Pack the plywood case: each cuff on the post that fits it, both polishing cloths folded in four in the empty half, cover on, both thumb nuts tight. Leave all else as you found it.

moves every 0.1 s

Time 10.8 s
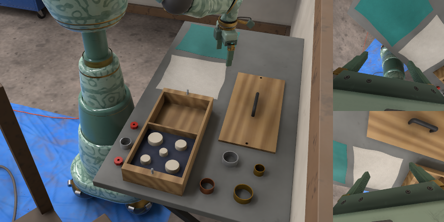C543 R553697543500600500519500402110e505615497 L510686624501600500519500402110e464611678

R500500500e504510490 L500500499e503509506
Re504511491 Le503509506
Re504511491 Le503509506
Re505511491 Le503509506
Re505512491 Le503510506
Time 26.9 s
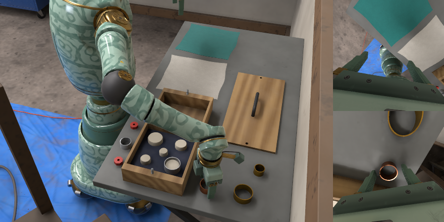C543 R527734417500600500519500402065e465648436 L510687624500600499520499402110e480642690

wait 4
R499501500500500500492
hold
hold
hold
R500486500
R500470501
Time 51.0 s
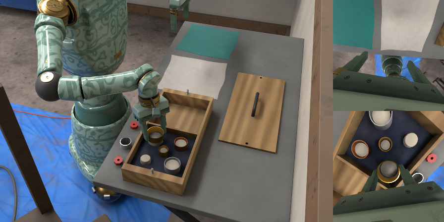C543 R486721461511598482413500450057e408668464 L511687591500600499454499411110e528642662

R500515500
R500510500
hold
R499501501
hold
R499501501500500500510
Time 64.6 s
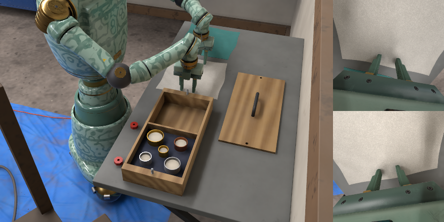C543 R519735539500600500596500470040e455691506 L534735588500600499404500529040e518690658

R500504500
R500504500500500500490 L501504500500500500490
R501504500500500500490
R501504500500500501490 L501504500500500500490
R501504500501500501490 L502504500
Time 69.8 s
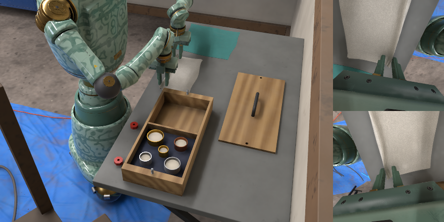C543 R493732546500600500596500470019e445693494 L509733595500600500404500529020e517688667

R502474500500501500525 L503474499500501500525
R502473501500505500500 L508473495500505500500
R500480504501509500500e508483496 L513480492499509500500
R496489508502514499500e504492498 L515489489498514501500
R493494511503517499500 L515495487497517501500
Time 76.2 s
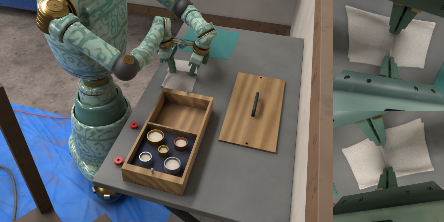C543 R505733568524597492470500405002e460683507 L522733562476597508530500595003e517690628

hold
hold
R500501500500500500540
R500500500500500500540
R499500500500500500540
R499502501500500500520
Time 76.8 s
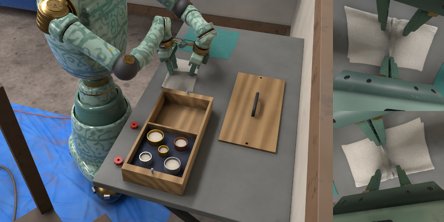C543 R505733568524597492470500405042e460683507 L523733563476597508530500595003e517690628

R500507502
R501511504
R501509503
hold
R499505501
hold
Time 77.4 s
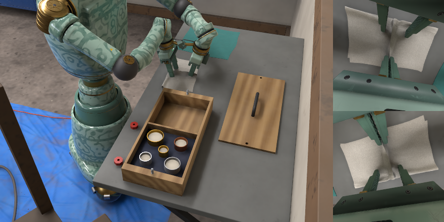C543 R505735569524597492470500405052e460684508 L522733562476597508530500595003e517690628

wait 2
R499505501500500500490
R500505502501500500490
R500505502501500501490
R500505502500500501490
R500505502500500500490
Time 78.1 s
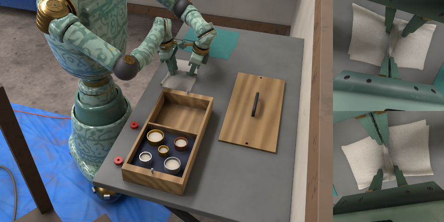C543 R505735570524597492470500405032e461684509 L522733562476597508530500595003e517690628

R500505502500500500490
R499505501500500500490
R499505502500500500490
R499505501501501500493
R499505501501501501493
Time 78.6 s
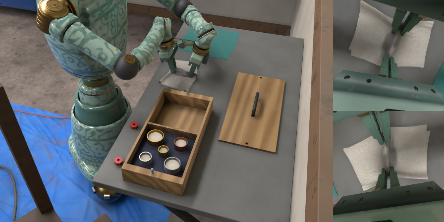C543 R506735570525597492470500405009e461684509 L522733563476597508530500595003e517690628

R499505500500500501495
R500504500
R500500500
R499496500
R499496501
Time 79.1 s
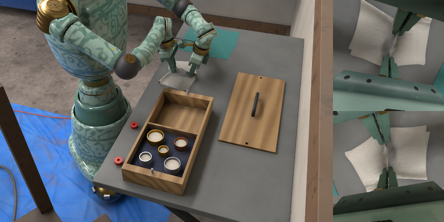C543 R506734570524597492470500405004e461683509 L522733563476597508530500595003e517690628

R499498500500500499490
R500500500
R500500500500500500500
hold
hold
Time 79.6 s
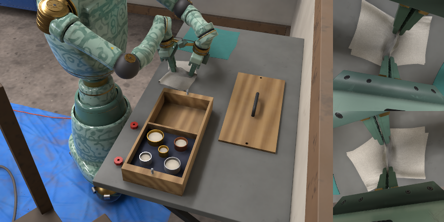C543 R506733570524597492470500405004e461683509 L523733563476597508530500595003e517690628

R500487500 L500487500
R500473500 L500473500
R499465501 L500465500e513477501
R499464501 L499464500e512475501
R500464500 L500463500500500501500e515466502
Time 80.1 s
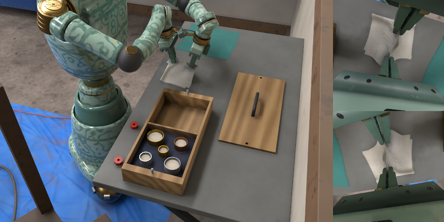C543 R506720570524597492470500405004e465673508 L522720563477597508531500595003e521681628

R500464500 L500463500e514462502
R499464500 L499464500
R498464499500499500500e504471498 L499464499500499500500
R495468495500496500500e500477493 L496468497500496500500
R493473490500493500500e496482486 L494473494500493500500
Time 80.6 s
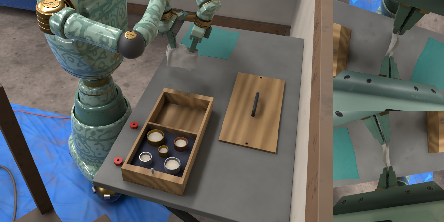C543 R505700570525597493472500404004e467659506 L522700562476597507528500596003e527664629

R490480486500488500500e493490483 L492480493500488500500
R488486483500483500500e489499478 L491486494500483500500
R487489480500481500500e486504476 L490489494500481500500
R486491479500481501500e484506475 L488490492500480500500
R486491478500481501500 L487491491500480500500
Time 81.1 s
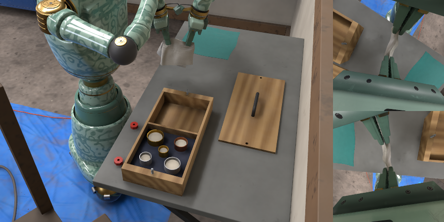C543 R499692560525597501500501400004e461659495 L517692559475597500500500600003e528658629

R487491478500480500500 L486492491499480500500
R487492479499481500500 L486492492499481500500
R487492479499481500500 L486492492500481500500
R488493479500481500500e481509482 L485492492500481500500
R488494478500480500500e481511484 L484493490500481500500
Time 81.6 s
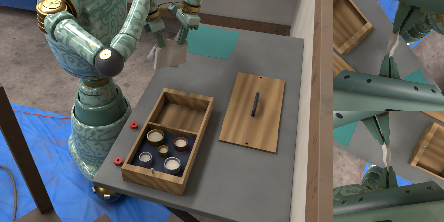C543 R492687549524597509535500406004e450663483 L510687554477597491465500594003e528653629

R489495478500481500500 L483495490500481501500
R489496479500481500500 L483496490500481500500
R489498479500481500500 L482497490500481500500
R489499479499481500500 L481499490500481500500
R490500479499480500500 L481500489500480500500
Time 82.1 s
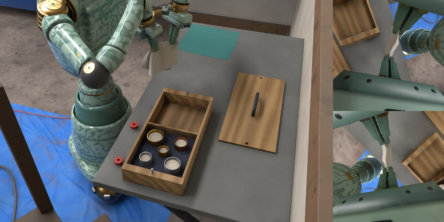C543 R486685538519597517565500424004e440667476 L500685549481597484434500576003e528649627

R490500479500480500500 L481500488500480500500
R490501479500481500500 L480501488500481500500
R490502480500481500500e482500490 L479501487500481500500
R490502480500481500500e482494489 L480501487499481500500
R491501481500481500500e482493489 L479501487499481500500
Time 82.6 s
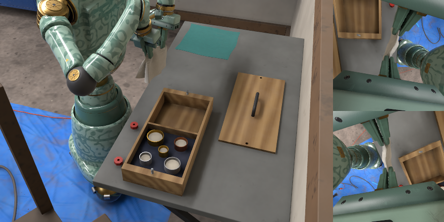C543 R480685527512597523588500452004e429669470 L490685542488597478412500548003e525643620

R491501481499480500500e484492490 L479501486500481500500
R491501482499481500500e485492492 L479501486500481500500
R492501483500482500500e487492493 L480501487500482501500e490489481
R493501486500485500500e489492494 L483501489500485500500
R496502492500491500500e493494496 L490501493500491500500
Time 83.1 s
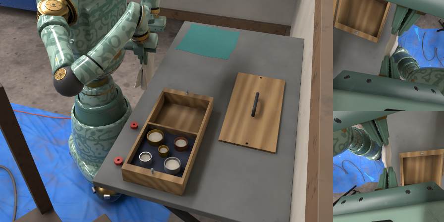C543 R476685518505597525598500481003e422666466 L480685536495597476402500520003e520637611

R499501498500496500500 L497500497499496500500
hold
hold
hold
R499501500
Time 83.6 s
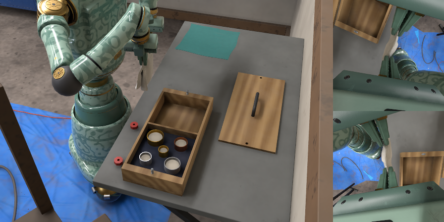C543 R476685517503597525599500486003e421665466 L479685535497597475401500514003e520636610

L499501501 B503499494
B508498485
B514496474
B518495467
B521494462
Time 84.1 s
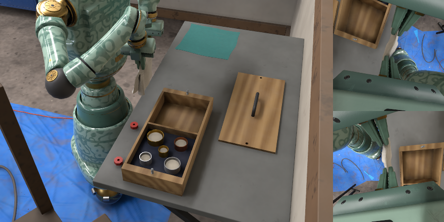C543 R474685509505597525598500480003e416665462 L478685527495597475402500520003e524636599

B521494461
B519494464
B516495470
B512496479
B506498490
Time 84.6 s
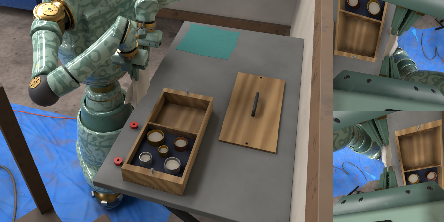C543 R469685495508597524595500468003e406665455 L475685512492597476405500532003e529636579

hold
hold
hold
hold
hold
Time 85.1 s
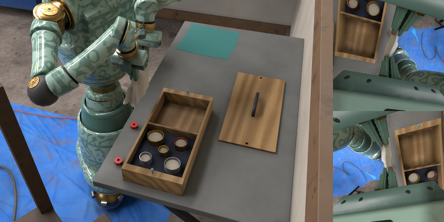C543 R469685495508597524595500468003e406665455 L475685512492597476405500532003e530636578

hold
hold
R504514498 L504514499
R509526495 L510526496
R515531494 L516531494
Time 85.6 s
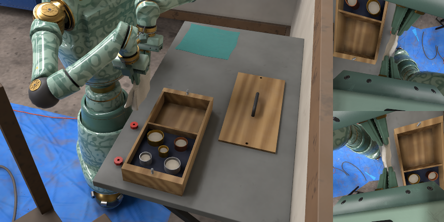C543 R471690494508597524595500468004e406669456 L477690511492597476405500532003e530640578

R519528493 L519528493
R522524493 L522524494500500500500
R525520492 L525520493
R526519492e519516511 L526518492
R526519492e520516512 L527518492
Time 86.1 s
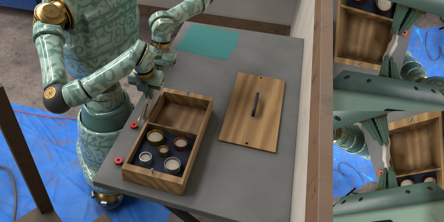C543 R483702489507597524595501468004e414678460 L489702507492597476405500532003e533651581

R526518492e519514512 L526518492
R526518492 L525519492
R526519492 L525519493
R525519492 L525519493
R524520492 L524519493
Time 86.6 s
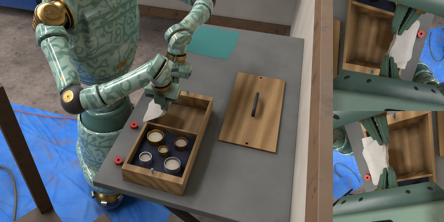C543 R496712485507597524595501468004e425685467 L503712502492597476405500532003e534658583

R523520493 L522520493
R522519493 L521520494
R521519494 L520520494
R518518495 L518519495
R516516495e514507515 L515517495
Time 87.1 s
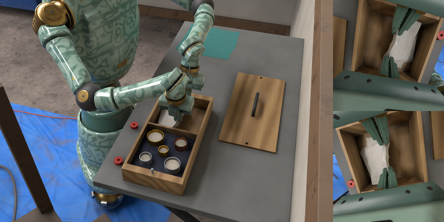C543 R507721481507597524595501468004e434689475 L513721498491597476405499532003e533665583

R515515495 L514515496
R514516496 L514515496
R514515496 L513515496
R513514496 L512515496
R508508497 L508509498
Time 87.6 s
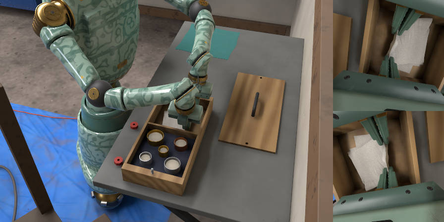C543 R515730478507597524595501468004e441690481 L521729496491597476405500532003e531670581

hold
hold
hold
R500502500500501500516 L500501500501500500517
hold
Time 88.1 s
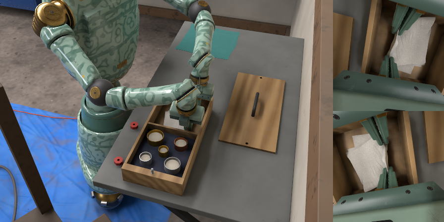C543 R516730478508597524595500468004e442690482 L522730495492597476405500532014e530670581

hold
R499498500 L499498500
R499489500 L499489501
R500479500 L499479501
R500473501 L500473500
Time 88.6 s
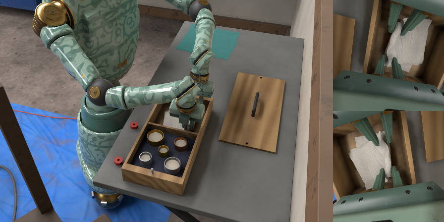C543 R516727478508597524594500467020e442688480 L522727495492597477405500532020e531668581

R500472501 L500472500
R500474500 L500474500
R500478500 L499478500
R499487500 L499487500
R499496500
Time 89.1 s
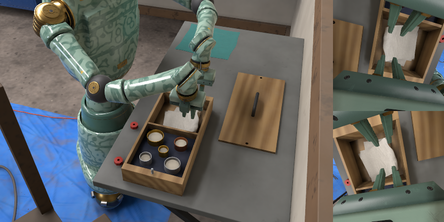C543 R516714478508597524594500467020e443682477 L522714495492597476405500532020e533661581

hold
hold
hold
B500501505
B500503515
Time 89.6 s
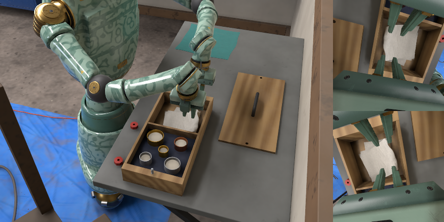C543 R517713479508597524595500468020e443682477 L522713496492597477405500531020e533661581

B500505526
L501500502 B501507536
B501509546
B500511555
L500501501 B500513563
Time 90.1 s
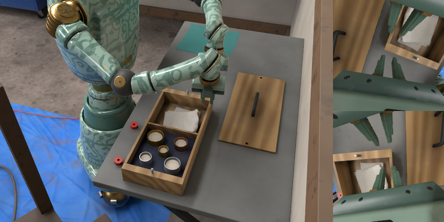C543 R533714496504597525598500481020e461682485 L537713514495597476402500518020e535661601

B500514569
B501515575
B500516579
B500517581
B500517581
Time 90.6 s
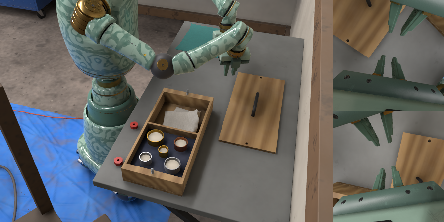C543 R561713543497597525599500512020e493682507 L559713561503597475401500487020e532661639

R499500501 B501516581
B500516579
B500515577
B500514572
B501513565
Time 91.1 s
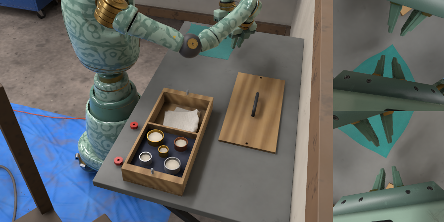C543 R573713591490597523592500539020e518682538 L566713608510597477408500461020e519661676

B501512557
B500510550
B500508540
B500506530
B501504520
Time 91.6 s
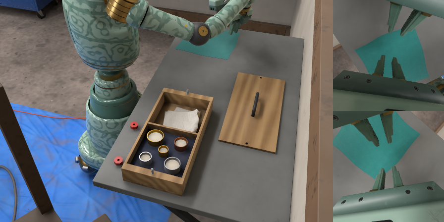C543 R574713617487597521585500552020e528682560 L564713632513597479415500448020e506661695

hold
hold
hold
hold
hold
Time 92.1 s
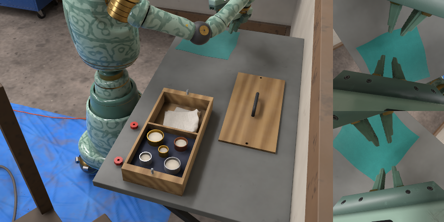C543 R574713619487597521585500553020e529682562 L564713635513597479416500446020e505661697

hold
hold
R499502502498494498520 L485502503502494502520
R499504504497487496500 L470504506503487504500
R498505505496483494500 L462505509504483505500
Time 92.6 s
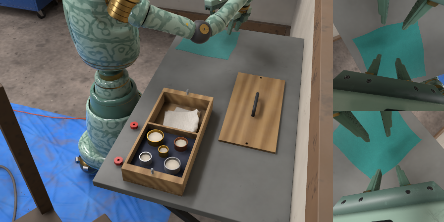C543 R574714620488598517578499563040e529682563 L557714636512598483423499437040e504660700

R498506505496482494500 L460506509505482506500
R498506505495482494500 L459506508505482507500
R499506505495482494500 L458506508505482507500
R499505506495482494500 L458505509505482507500
R499505506496482494500 L459506509505482506500
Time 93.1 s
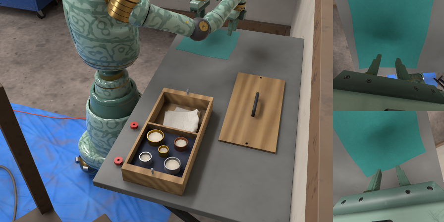C543 R574717623495600505553499585040e529682569 L536717641505600495447499415040e501654708

R499505505496483494500 L462505508505483506500
R499505504497486495500 L467504507504486505500
R499503503498492497500 L479503504502491504500
R500502501499497499500
hold
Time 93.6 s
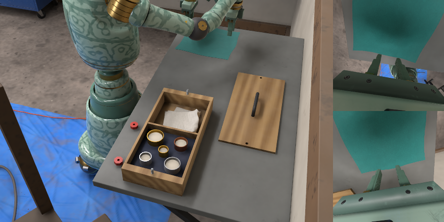C543 R573718624500600500537500593040e528683572 L525718644500600500463500407040e500650711

hold
R499500500 L499501500
hold
hold
hold
R500512500 L500512500
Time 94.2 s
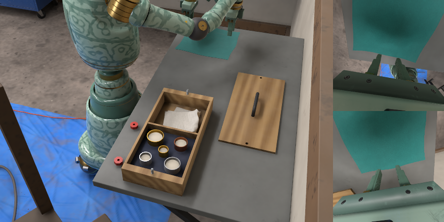C543 R574718624500600500538500593040e528683572 L525718644500600500463500407040e500650711

R500524501 L500524500
R500531501 L501531500
R501530501 L501529501
R500525500 L500524501
R499518500 L500518500
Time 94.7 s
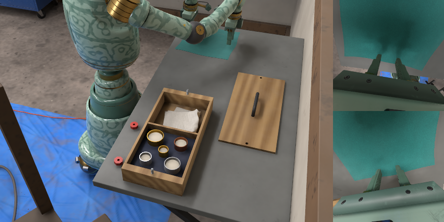C543 R574731625500600500538500593040e525688573 L525731644499600500463500407040e500659710

R499514500 L500514500
R500512500 L499512500
R500508500 L500508500
hold
hold
hold
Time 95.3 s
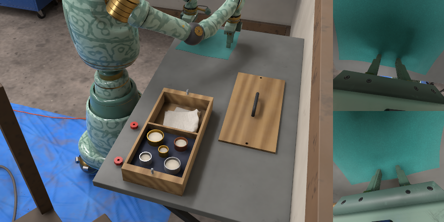C543 R574735625500600500537500593039e524690573 L525735644500600500462500407040e500662710

R500505500500500501490 L500503501500500500490
R500505501500500501490 L500503501500500500490
R500505501500500500490 L500503501500500500490
R500505501500500500490 L501503502500500500490
R500505501500500501490 L501503502500500500490
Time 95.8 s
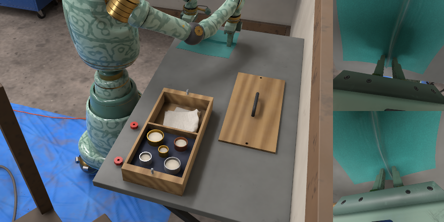C543 R574735625501600500537500593020e524690574 L526735644500600500462500407020e500662710

R500505501500500501490 L501503502500500500490
R500505501500501500495 L500503502500500500494
R500505501500501500495 L500503502501500500495
hold
hold
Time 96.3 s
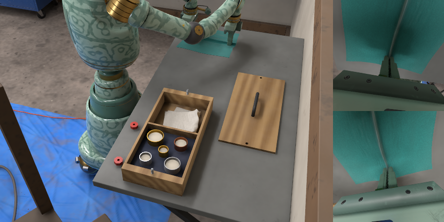C543 R574735626501600500538500593002e524689574 L526735645500600500462501407003e500662710

hold
R500504500
R500500500 L500499501
R500496500 L500496501
R500495500 L500496501
hold
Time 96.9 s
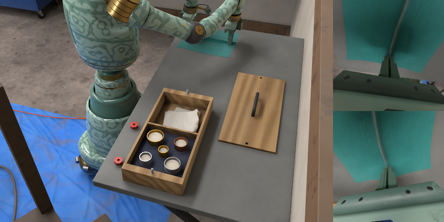C543 R574734626500600500538500593002e524689574 L526734645500600501462501407002e500661710

hold
hold
R501488502 L501488502
R501475504 L501474504
R502467506 L501467505
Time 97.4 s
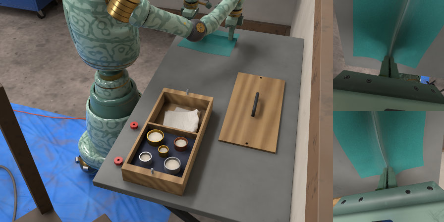C543 R575728627500600500538500593002e525686575 L526728646500600501462501407002e499657711

R502467506 L502467505
R502467506 L502467506
R502467506e505481510 L502467506
R502467506500499500500e505479510 L502467506
R501469505e508476504 L501469504
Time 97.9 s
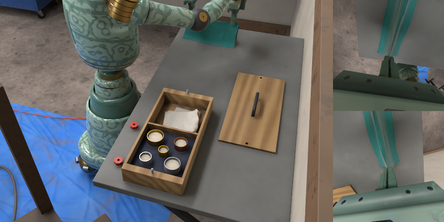C543 R576708630500600500537500593002e528677579 L528708650500600501462501407002e498644715

R499478497e509481491 L498479497
R496491488e509491479 L495491488
R493506481e506501472 L493506481
R492517479 L492517479
R491522479 L492522479
